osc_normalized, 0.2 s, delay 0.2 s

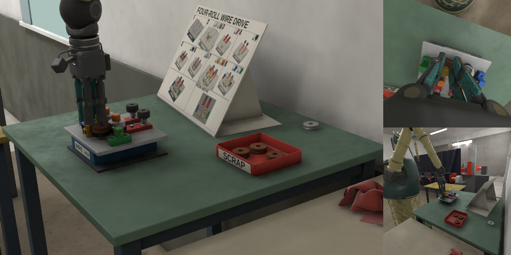R 571 -109 975, 0 0 -100, 34 94 0, 19. Base. Camera -262 -1078 1379, 73 60 -34, 62 -78 -5

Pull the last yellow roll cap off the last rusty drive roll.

[0.081, -0.094, 0.040, 0.000, 0.000, 0.000, 0.77, 0.000, 0.000, 0.000]
